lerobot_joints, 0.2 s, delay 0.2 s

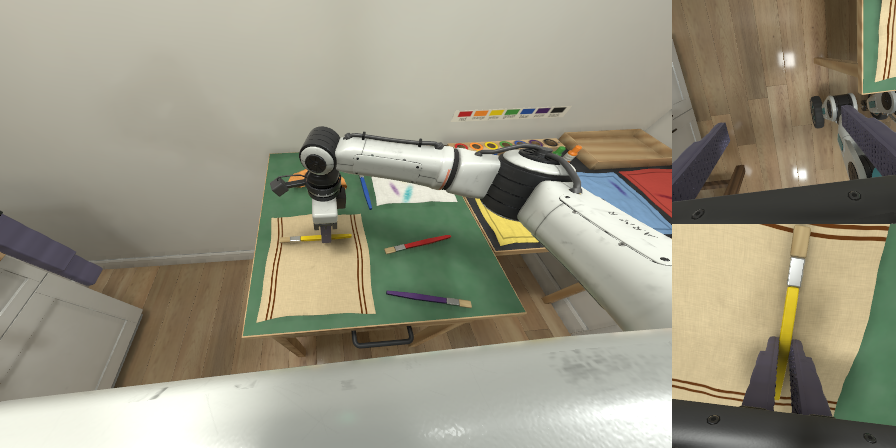R joints 73 13 -85 84 73 -89 -18, 461 -13 831, 0 0 -100, 100 -3 0, 13. L joints 18 113 -2 130 118 -89 35, 289 367 1054, 0 0 -100, 0 -100 0, 128. Torso joints 364. Base. Head -6 54. Camera 142 -7 1323, 58 -6 -81, -10 -100 0
{"right_j1.pos": 72.7, "right_j2.pos": 12.8, "right_j3.pos": -85.0, "right_j4.pos": 84.2, "right_j5.pos": 73.1, "right_j6.pos": -89.1, "right_j7.pos": -17.8, "right_grip.pos": 10, "left_j1.pos": 17.8, "left_j2.pos": 113.0, "left_j3.pos": -1.6, "left_j4.pos": 129.5, "left_j5.pos": 117.7, "left_j6.pos": -88.6, "left_j7.pos": 35.3, "left_grip.pos": 100, "t1.pos": 363.9, "forward.pos": 0.0, "left.pos": 0.0, "turn_left.pos": 0.0, "pan.pos": -5.6, "tilt.pos": 54.4}

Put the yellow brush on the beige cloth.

{"right_j1.pos": 71.8, "right_j2.pos": 12.7, "right_j3.pos": -85.4, "right_j4.pos": 83.6, "right_j5.pos": 72.3, "right_j6.pos": -88.2, "right_j7.pos": -18.1, "right_grip.pos": 8, "left_j1.pos": 17.8, "left_j2.pos": 113.0, "left_j3.pos": -1.6, "left_j4.pos": 129.5, "left_j5.pos": 117.7, "left_j6.pos": -88.6, "left_j7.pos": 35.3, "left_grip.pos": 100, "t1.pos": 363.9, "forward.pos": 0.0, "left.pos": 0.0, "turn_left.pos": 0.0, "pan.pos": -5.8, "tilt.pos": 54.4}
